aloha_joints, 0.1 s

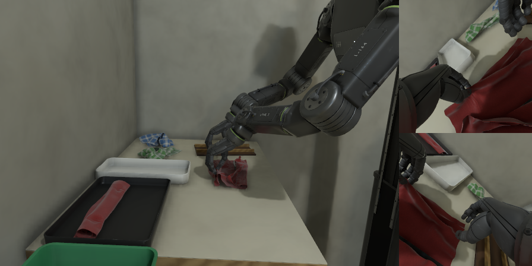R joints 13 42 -47 99 9 -49 52, 471 -206 53, 3 3 -100, 100 5 3, 27, tips 12 19 104, 17 59 105, 3 60 105, -11 60 102, -23 61 92. L joints 31 8 -74 76 -3 -63 73, 471 -50 33, 1 -4 -100, -100 7 -1, 0, tips 14 -39 102, 18 -49 106, 3 -46 104, -11 -43 102, -23 -44 92. Torso joints 933. Base. Camera 483 853 373, 5 -97 -24, -100 -6 2
[0.548, 0.141, -1.293, 1.327, -0.051, -1.093, 1.283, 0.00, 0.014, -0.039, 0.102, 0.018, -0.049, 0.106, 0.003, -0.046, 0.104, -0.011, -0.043, 0.102, -0.023, -0.044, 0.092, 0.230, 0.729, -0.825, 1.720, 0.163, -0.850, 0.912, 0.34, 0.012, 0.019, 0.104, 0.017, 0.059, 0.105, 0.003, 0.060, 0.105, -0.011, 0.060, 0.102, -0.023, 0.061, 0.092, 0.933, 0.000, 0.000, 0.000]

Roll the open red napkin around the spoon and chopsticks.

[0.549, 0.108, -1.290, 1.232, -0.049, -1.034, 1.284, 0.00, 0.015, -0.052, 0.096, 0.016, -0.037, 0.101, 0.003, -0.042, 0.102, -0.011, -0.042, 0.102, -0.023, -0.044, 0.092, 0.274, 0.707, -0.839, 1.647, 0.211, -0.823, 0.869, 0.34, 0.012, 0.019, 0.104, 0.017, 0.059, 0.106, 0.003, 0.060, 0.105, -0.011, 0.060, 0.102, -0.023, 0.061, 0.091, 0.933, 0.000, 0.000, 0.000]
